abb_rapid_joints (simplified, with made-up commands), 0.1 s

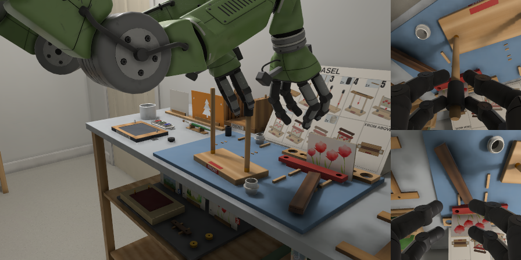R joints 2 -31 69 76 38 -115 -52, 507 -216 212, 34 -2 -94, 4 100 0, 30, tips 18 -23 146, 18 23 147, -18 23 146, -18 -23 146. L joints -30 -17 58 72 35 -108 -56, 503 -47 207, 36 -21 -91, 51 86 0, 15, tips 19 15 146, 18 -15 146, -18 -17 147, -18 17 146. Torso joints 787. Base. Camera -61 -593 381, 58 76 -29, 79 -62 -2
T_ROB_R: MoveAbsJ [2.3,-30.8,69.0,75.5,37.7,-114.7,-52.0], v10, fine, tool0;
T_ROB_R: g_MoveTo 29.7;
T_ROB_R: Set_thumb [18.4,-22.6,146.3];
T_ROB_R: Set_index [18.4,23.1,146.8];
T_ROB_R: Set_middle [-18.4,22.9,146.2];
T_ROB_R: Set_ring [-18.4,-22.7,146.4];
T_ROB_L: MoveAbsJ [-29.9,-17.2,58.5,71.8,34.6,-107.6,-56.2], v10, fine, tool0;
T_ROB_L: g_MoveTo 14.8;
T_ROB_L: Set_thumb [18.7,15.5,146.4];
T_ROB_L: Set_index [18.4,-15.3,146.4];
T_ROB_L: Set_middle [-18.4,-16.9,146.7];
T_ROB_L: Set_ring [-18.4,17.2,146.5];
Set_torso [787.2];
Set_base [0.0,0.0,0.0];

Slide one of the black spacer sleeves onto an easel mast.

T_ROB_R: g_MoveTo 30.0;
T_ROB_R: Set_thumb [18.7,-22.7,147.1];
T_ROB_R: Set_index [18.4,23.3,146.7];
T_ROB_R: Set_middle [-18.4,22.9,146.0];
T_ROB_R: Set_ring [-18.4,-22.8,146.4];
T_ROB_L: MoveAbsJ [-29.9,-16.6,52.3,70.7,30.2,-98.2,-60.6], v300, fine, tool0;
T_ROB_L: g_MoveTo 15.0;
T_ROB_L: Set_thumb [18.7,15.7,146.4];
T_ROB_L: Set_index [18.4,-15.6,146.5];
T_ROB_L: Set_middle [-18.4,-7.5,143.7];
T_ROB_L: Set_ring [-18.4,7.8,143.5];
Set_base [-0.1,0.0,0.0];
